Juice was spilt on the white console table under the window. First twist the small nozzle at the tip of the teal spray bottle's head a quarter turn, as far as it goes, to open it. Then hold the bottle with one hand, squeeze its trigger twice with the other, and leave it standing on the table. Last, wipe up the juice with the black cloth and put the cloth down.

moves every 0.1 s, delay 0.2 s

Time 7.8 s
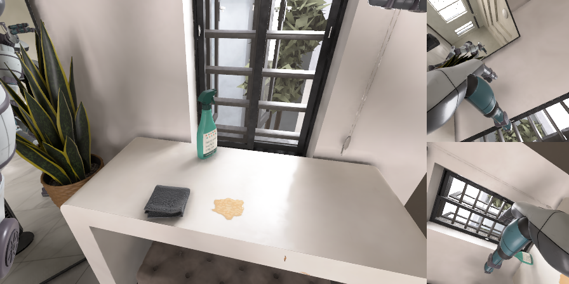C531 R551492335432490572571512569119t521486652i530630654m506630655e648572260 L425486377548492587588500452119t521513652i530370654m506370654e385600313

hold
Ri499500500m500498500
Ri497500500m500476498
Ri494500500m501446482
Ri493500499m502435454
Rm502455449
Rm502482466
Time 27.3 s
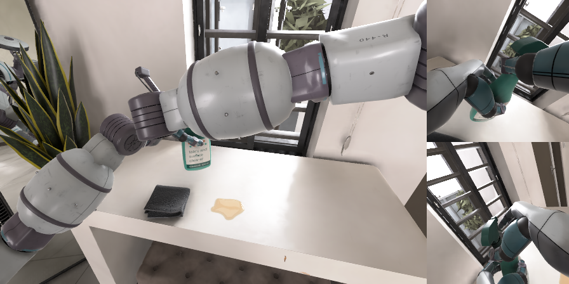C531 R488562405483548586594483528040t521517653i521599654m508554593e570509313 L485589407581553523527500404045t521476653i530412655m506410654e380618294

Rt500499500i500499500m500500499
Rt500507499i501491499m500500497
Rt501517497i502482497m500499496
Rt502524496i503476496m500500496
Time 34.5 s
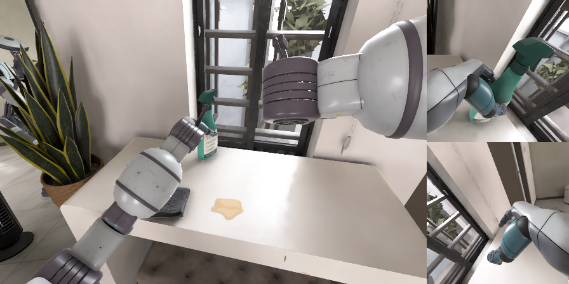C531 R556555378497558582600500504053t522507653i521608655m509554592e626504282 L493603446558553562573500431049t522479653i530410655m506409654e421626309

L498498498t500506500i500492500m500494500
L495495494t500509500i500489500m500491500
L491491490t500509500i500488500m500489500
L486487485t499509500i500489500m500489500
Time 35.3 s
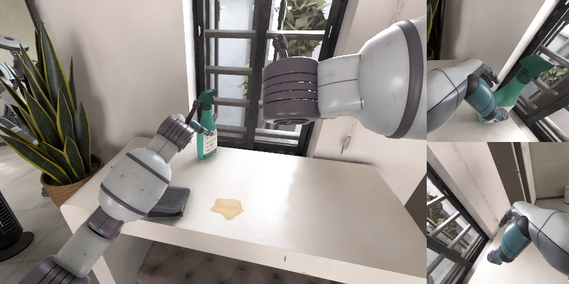C531 R556555378497558582600500504053t522507653i521608655m509554592e626504282 L484597436558553562573501432084t521495653i530390655m506390654e412627304

L484511456499500503500e473512472
L485513455500500504500e473512469
L485515454500500504500e473511468
L486515454499500503500e473509467
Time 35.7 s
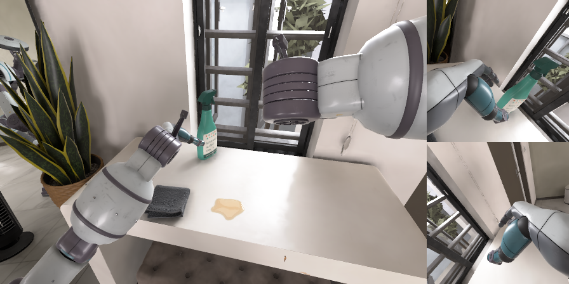C531 R556555378497558582600500504053t522507653i521608655m509554592e626504282 L477600417555555563573504432085t521495653i530390655m506390654e400632293

L485515455499500503500e474507467
L485515455499500504500e474506466
L485515454499500504500e474504465
L486514454499499504500e474502464
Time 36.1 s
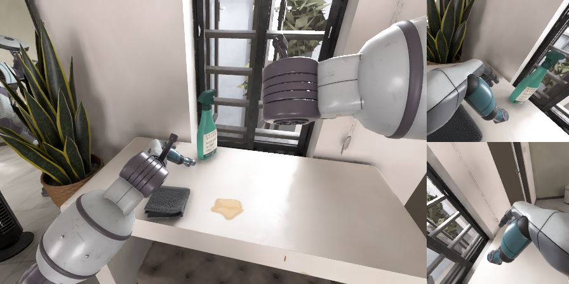C531 R556555378497558582600500504053t522507653i521608655m509554592e626504282 L470606397552558563573507433085t521495653i530390655m506390654e388636278

L486515455499499503500e475500464
L488512463500500503500e479499469
L491510472e484498476
L496505486499500501500
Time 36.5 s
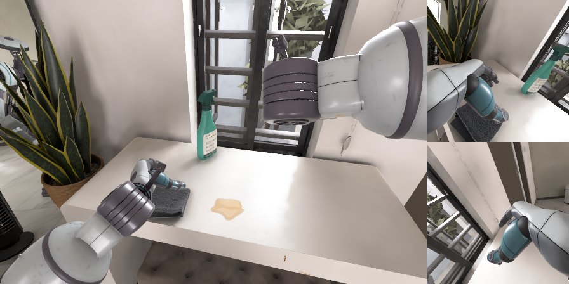C531 R556555378497558582600500504053t522507653i521608655m509554592e627504282 L464612379548561563574510433085t521495653i530390655m506390654e378636263

L499502496499500501500
hold
L500501500
hold
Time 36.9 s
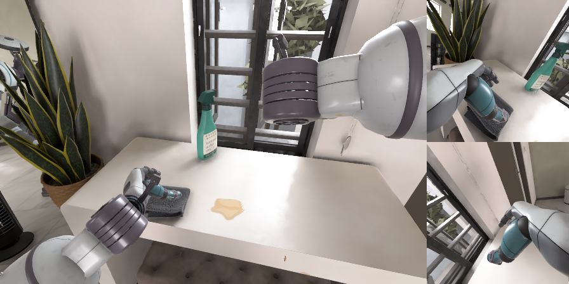C531 R556555378497558582600500504053t522507653i521608655m509554592e626504282 L463613375548562563574511433085t521495653i530390655m506390654e375636259

hold
R500500500 L500506500t500497500i500503500m500504500
L500512500t500495500i500505500
L500518500
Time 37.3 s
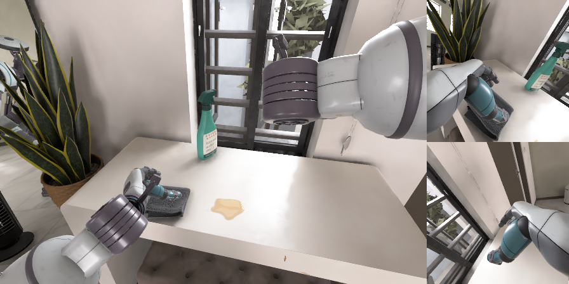C531 R556555378497558582600500504053t522507653i521608655m509554592e626504282 L463614375548562563573511433084t521495653i530390655m506391654e375636259

L500520500t500495500i500503500m500502500e499503489
L500519500t500500499i500501500e499503490
L500516500t500498500i500502500e500503491
L500512500t500501500i500499500e500502493
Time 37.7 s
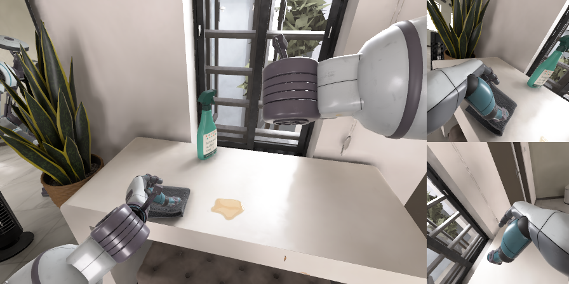C531 R556555378497558582600500504053t522507653i521608655m509554592e626504282 L463622375548562562573511433074t521489653i530395655m506394654e375637254

L500509500i500499500e500501495
L500505499e500501498
hold
Lm500500501
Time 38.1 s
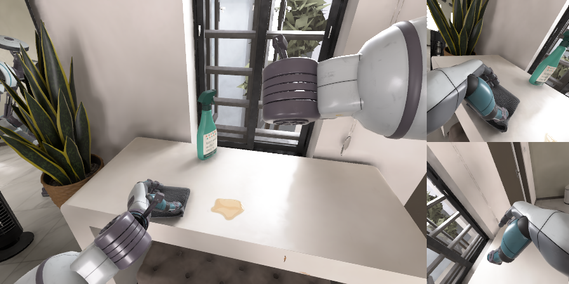C531 R556555378497558582600500504053t522507653i521608655m509554592e626504282 L463626375548562563573511433075t522490653i530395655m506394654e375638252

L500501501
Lt499498500i500502500m500501500
L500502501t499495500i500505500m499505500
Lt499495500
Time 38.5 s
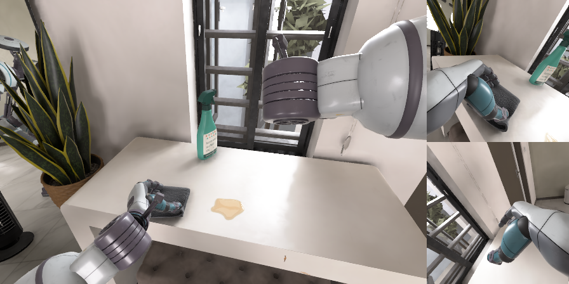C531 R556555378497558582600500504053t522507653i521608655m509554592e626504282 L463626375548562563573511433074t522489653i530395655m506395655e375638252

Lt499495500i500505500m499505500
L500501500t499496500i500505500m500505500
Lt499496500i500505500m500505500
L501501500t499496500i500505500m500505500
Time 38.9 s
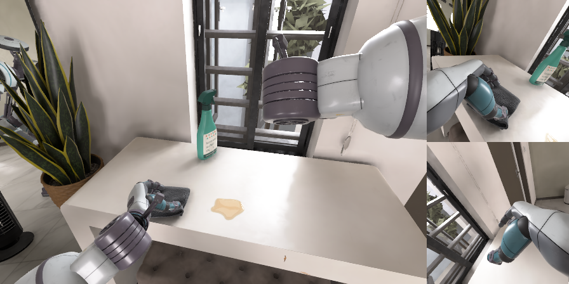C531 R556555378497558582600500504053t522507653i521608655m509554592e626504282 L463626375548562563573511433064t523484653i530402655m506399655e375638252

Lt499496500i500505500m499505500
Lt499496500i500505500m499505500
Lt499496500i500505500m499505500
Lt499496500i500505500m500505500
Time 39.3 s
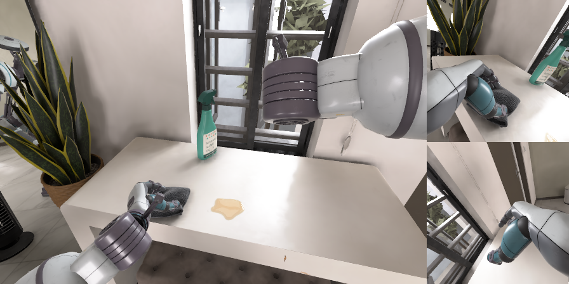C531 R556555378497558582600500504053t522507653i521608655m509554592e626504282 L463626375548562563573511433054t522480653i530408655m506403655e375638252

L500501500t499496500i500505500m500505500
Lt499496500i500505500m500505500
L500501501t499495500i500505500m499505500
Lt499495500i500505500m499506500
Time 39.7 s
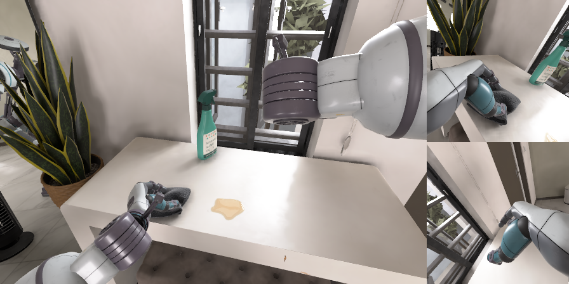C531 R556555378497558582600500504053t522507653i521608655m509554592e626504282 L463626375548562563573511433044t522476654i530414655m507408655e375638252

Lt499495500i500505500m499506500
L500501500t500494500i500506500m500506500
Lt500494500i500506500m500506500
Lt500494500i500506500m500506500
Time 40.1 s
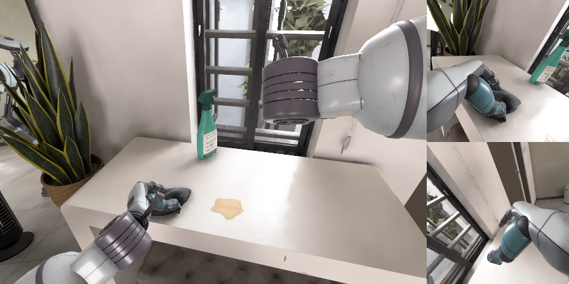C531 R556555378497558582600500504053t522507653i521608655m509554592e626504282 L463626375548562563573512433033t522471654i530421655m506414655e375638253

Lt499494500i500506500m500506500
L501501500t499494499i500506499m500506499
Lt499493499i500506499m499507499
Lt500494499i500505500m499506499
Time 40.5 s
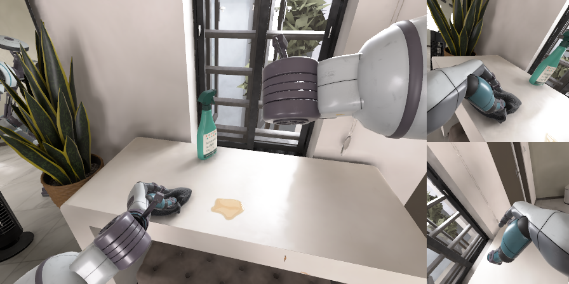C531 R556555378497558582600500504053t522507653i521608655m509554592e626504282 L463625375548562563573512433020t522464654i530429655m506419655e375638253

Lt500495500m500506500
Lt500494500i500505500m500505500
Lt500494500i500507500m500506500
Li500507499m500501499
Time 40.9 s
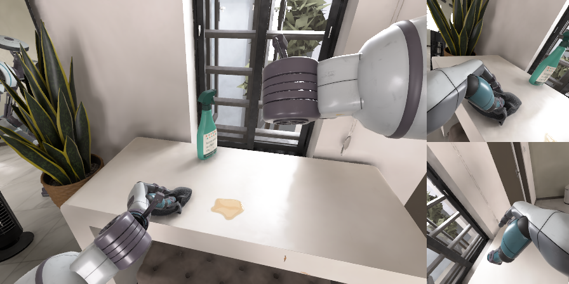C531 R556555378497558582600500504053t522507653i521608655m509554592e626504282 L463625375548562563573511433012t522461654i530432655m506424655e375638253

Lt500487496i499508497m500505498
L500499501t501477493i499514495m500508497
L500492501t503470489i499518492m500511496
L500484500
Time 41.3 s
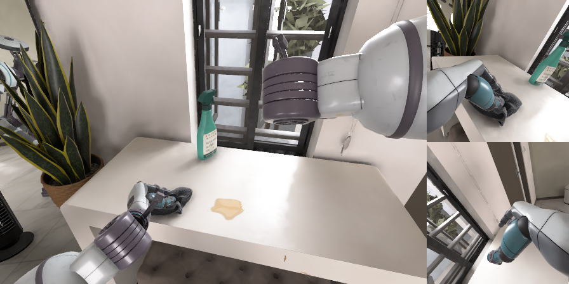C531 R556555378497558582600500504053t522507653i521608655m509554592e626504282 L463625375548562563573511433007t521459654i530435655m506427654e375638253

L501476500i498518492e500495514
L505473500500501500500e500494518
L513475499500504500500e504496519
L522482498500506500500e508499518
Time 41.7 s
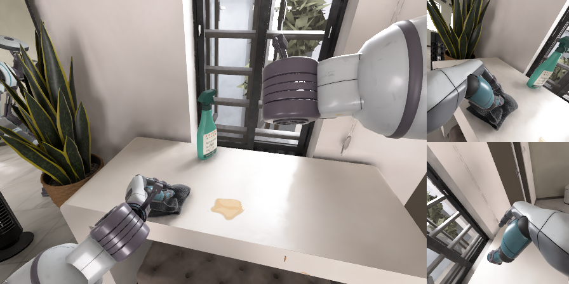C531 R556555378497558582600500504053t522507653i521608655m509554592e626504282 L464616375548562562573511433004t521457654i529435655m506430654e376636258

L531491497500508500500e511501515
L535498496500509500500e512503512
L536501496500510500500e512504511
L534502496500509499500e511503510
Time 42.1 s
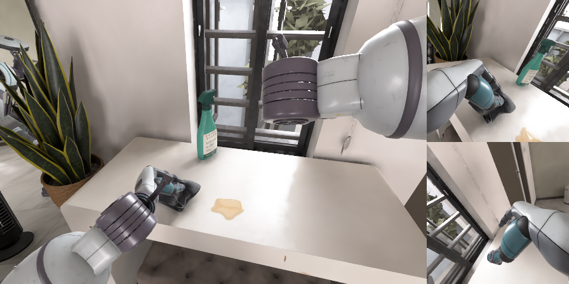C531 R556555378497558582600500504053t522507653i521608655m509554592e626504282 L476611373554562557566511425004t521457654i529435655m506430654e381637265

L527501497500508499500e509502508
L518501498500506500500t503472490e506501505
L509501499e502500502
L502500499i500519492
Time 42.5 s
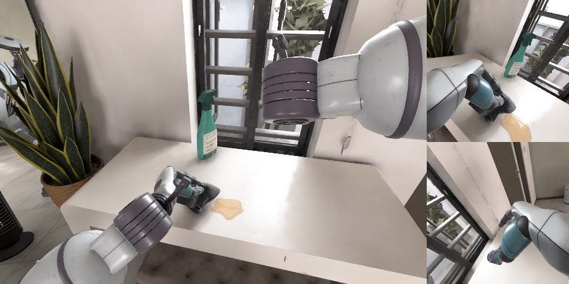C531 R556555378497558582600500504053t522507653i521608655m509554592e626504282 L488612372560562550557511418004t521458654i529435655m506430653e385638269

hold
hold
Li495517493
Lm500507497
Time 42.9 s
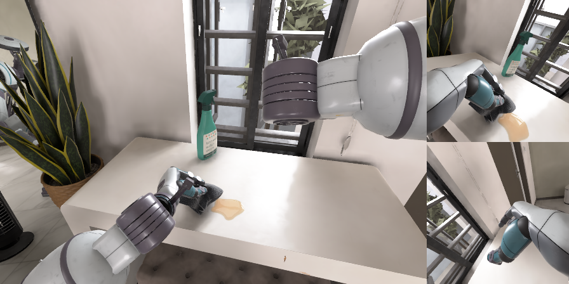C531 R556555378497558582600500504053t522507653i521608655m509554592e626504282 L489612372561562550556511418003t522457654i534437655m506430653e385638269

L500501500
L500506500t504472490i498518492
L500513500
L500521500
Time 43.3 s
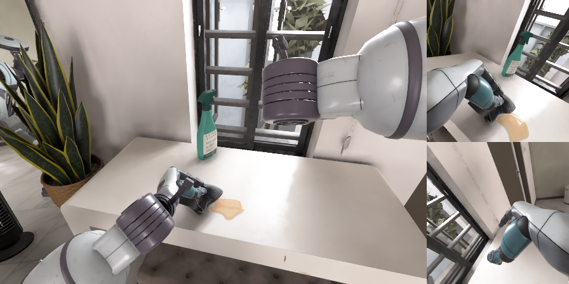C531 R556555378497558582600500504053t522507653i521608655m509554592e626504282 L489613372561562550556511418003t519457654i528436655m505430653e385639268

L502526499e499506486
L513524497e509510491
L526517494e522514498
L536509491e532516503
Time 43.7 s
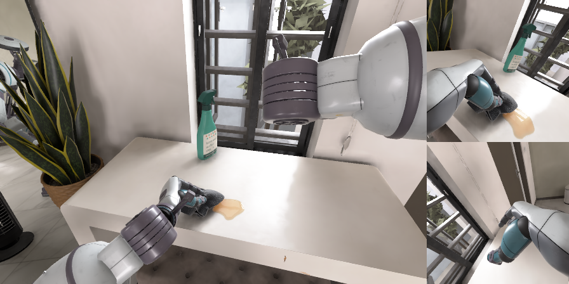C531 R556555378497558582600500504053t522507653i521608655m509554592e627504282 L491623371561562550556511418004t517457653i526436655m505430653e386641263

L541503490e538516507
L543501491e540515508
L543502491e541514507
L542501491e540512507
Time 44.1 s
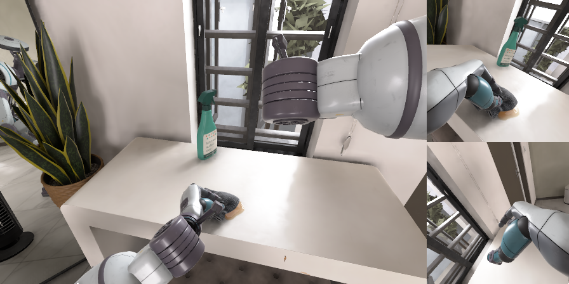C531 R556555378497558582600500504053t522507653i521608655m509554592e626504282 L508625367561562550556511418004t517457653i526436655m505430653e401648266

L542501492e539510507
L537502502e536506510
L529502513e529501513
L506502519e506497511
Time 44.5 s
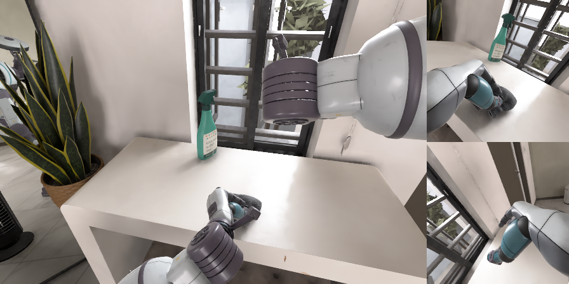C531 R556555378497558582600500504053t522507653i521608655m509554592e626504282 L525625365560562550557511418004t517457653i526436655m505430653e418652269

L480502521e483493506
L463501518e467492500
L457501513e461490496
L457502510e460489493
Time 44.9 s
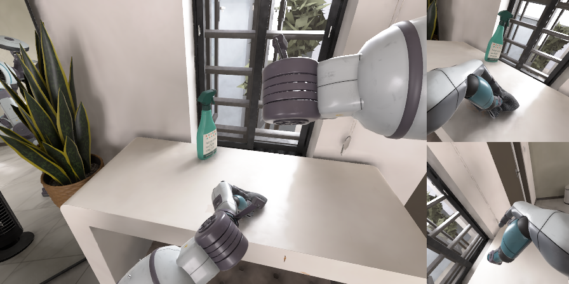C531 R556555378497558582600500504053t522507653i521608655m509554592e626504282 L520625373561562550556511418003t517457653i526436655m505430653e415650272

L457502510e460488492
L456501510e460487491
L458501507e462487490
L476501494e477494488
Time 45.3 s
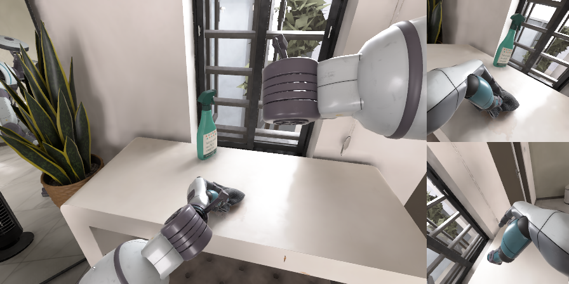C531 R556555378497558582600500504053t522507653i521608655m509554592e626504282 L502625377561562550556511418003t517457653i526436655m505430653e398645269

L499502480e496503488
L522501479e517510495
R501500500 L536501486e532514503
L542502490e539514507
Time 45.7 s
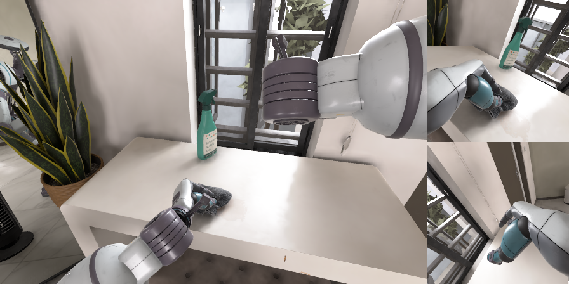C531 R556555378497558582600500504053t522507653i521608655m509554592e627504282 L500625371561561550556511418004t517457653i526436655m505430653e395645265

L543502491e540513507
L543501491e540511507
L541501491e539509506
L531501500e530505508
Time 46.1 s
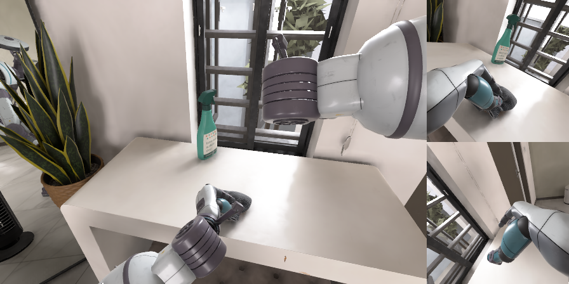C531 R556555378497558582600500504053t522507653i521608655m509554592e626504282 L518625367561562550556511418004t517457653i526436655m505430653e412651268

L517502511e517500509
L492501514e494496505
L470501512e472493499
L458502510e461491495
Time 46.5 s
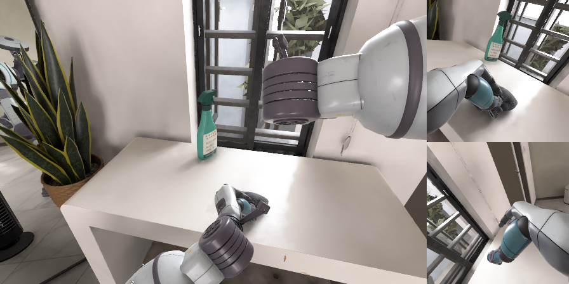C531 R556555378497558582600500504053t522507653i521608655m509554592e626504282 L524625370560562550556511418003t517457653i526436655m505430653e418652271

R499500500 L456502510e459489493
L456501511e459488493
L456501511e460487492
L457497510e462485493
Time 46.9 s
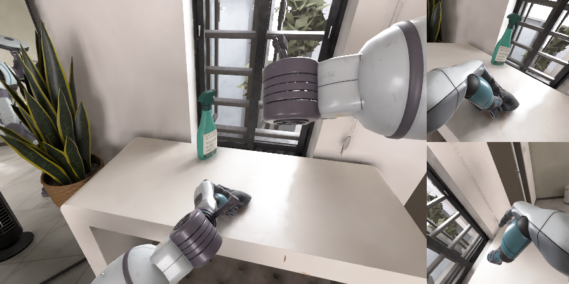C531 R556555378497558582600500504053t522507653i521608655m509554592e626504282 L507625374561562550556511418003t517457653i526436655m505430653e402647269

L459492508e464483495
L462484505e467482498
L466477503e470482501
L466480502e469481497
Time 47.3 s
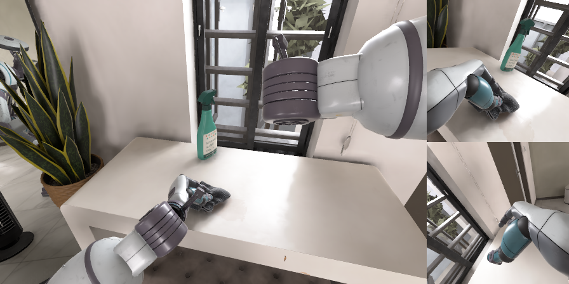C531 R556555378497558582600500504053t522507653i521608655m509554592e626504282 L490621377561562550556511418004t517457653i526436655m505430653e387640267

L463488501e466480491
L460495501e464479485
L460498501e464478482
L462502502e467478480
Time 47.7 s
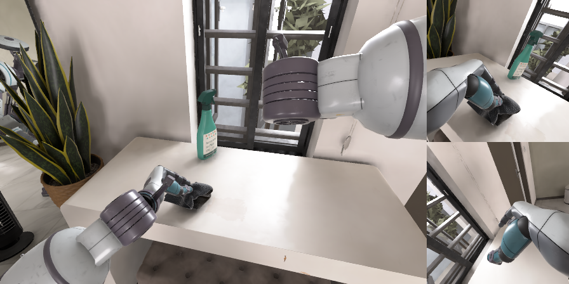C531 R556555378497558582600500504053t522507653i521608655m509554592e626504282 L474615377561562550556511418004t517457653i526436655m505430653e372631263

L465506501e472480479
L477513501e483490482
L490520500e495501486
L498519500500499500500e502506490
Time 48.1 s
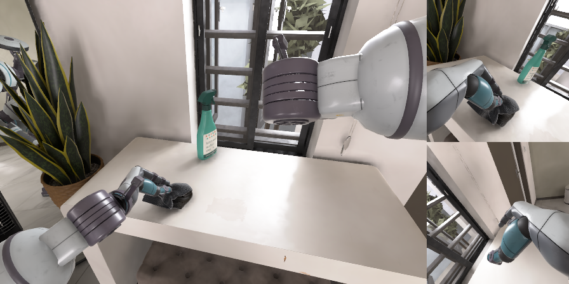C531 R556555378497558582600500504053t522507653i521608655m509554592e627504282 L460618378561562550556511418004t517457653i526436655m505430653e361624255

L500515500
L500508500
hold
hold
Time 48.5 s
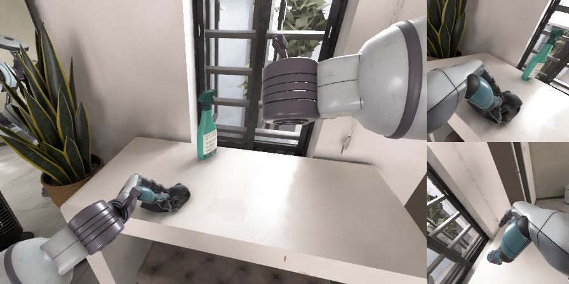C531 R556555378497558582600500504053t522507653i521608655m509554592e626504282 L459624378561562550556511418004t517457653i526436655m505430654e361626251

hold
Lt506476492i503516494m501505498
L500499500t505496498i504496500m501490501
Lt503523501i503469502m501474502
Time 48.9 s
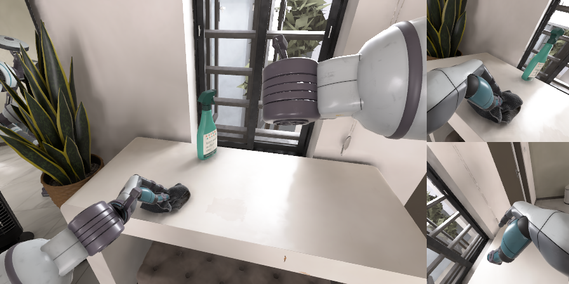C531 R556555378497558582600500504053t522507653i521608655m509554592e626504282 L459624378561562550556511418004t518457653i527436655m505430654e361626251

L500499500t503531501i501465501m500469501
L500498500t501533499i500468498m500477499
Lt500516499m500488499
Lt500505499m500496499
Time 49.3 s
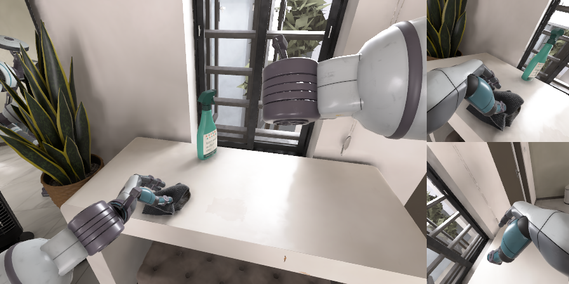C531 R556555378497558582600500504053t522507653i521608655m509554592e626504282 L459624378561562550557511418065t522485654i530402656m506398655e361626252

L500499500m500499500
L500498501
L500498501
L500498500
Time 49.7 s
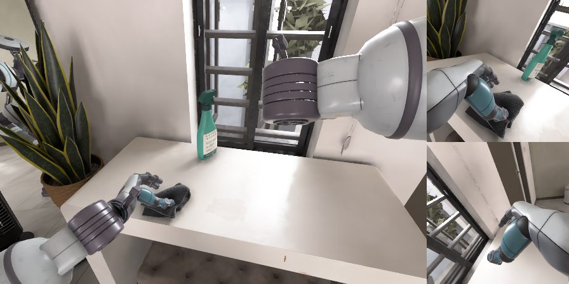C531 R556555378497558582600500504053t522507653i521608655m509554592e626504282 L459623378561562550556511418075t522490653i530395654m506394654e361626252

L501498500
L500494500
L500489500
L500483500
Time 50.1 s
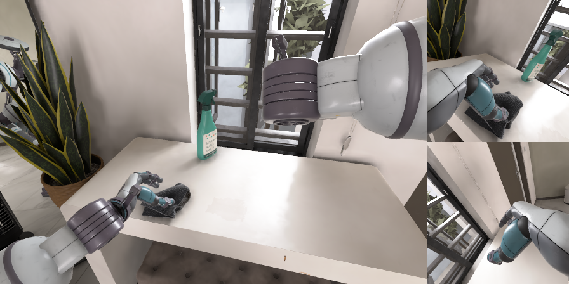C531 R556555378497558582600500504053t522507653i521608655m509554592e626504282 L459622378561562550556511418075t522490653i530395654m506394654e361625253

L500479499e494490511
L498475498
L496472497
L494470495
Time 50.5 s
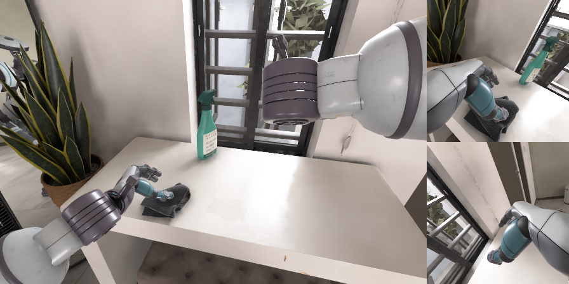C531 R556555378497558582600500504053t522507653i521608655m509554592e626504282 L459613377561562550557511418075t522490653i530395654m506394654e359622257

L492468494e487481507
L491468493e485478506
L491469493e486480505
L492475494e489484504
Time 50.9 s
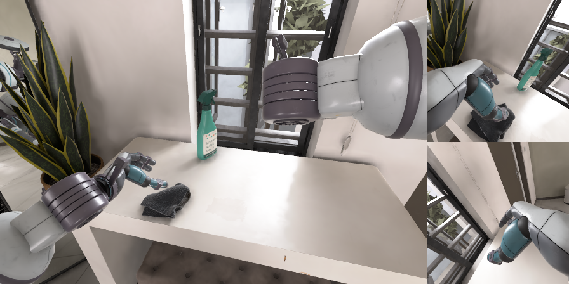C531 R556555378497558582600500504053t522507653i521608655m509554592e626504282 L456599375561562550557511418075t522490653i530395654m506394654e354614260

L495481496
L497489498
hold
hold
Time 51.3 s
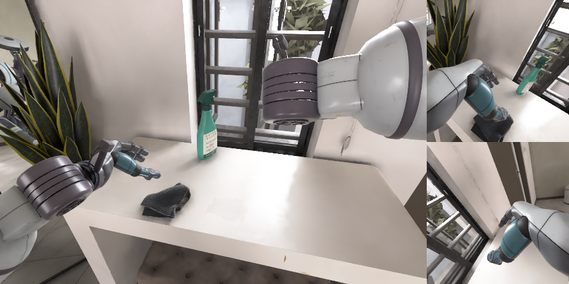C531 R556555378497558582600500504053t522507653i521608655m509554592e626504282 L453591373560562550557511418075t522490653i530395654m506394654e351609261

hold
hold
hold
hold
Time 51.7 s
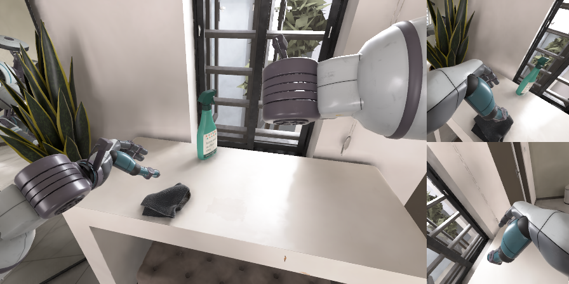C531 R556555378497558582600500504053t522507653i521608655m509554592e626504282 L453591373560562550556511418075t522490653i530395654m506394654e351609261

hold
hold
hold
hold
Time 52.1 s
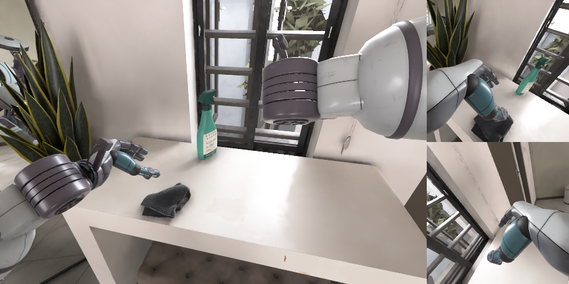C531 R556555378497558582600500504053t522507653i521608655m509554592e626504282 L453591373560562550556511418075t522490653i530395654m506394654e351609261

hold
hold
hold
hold
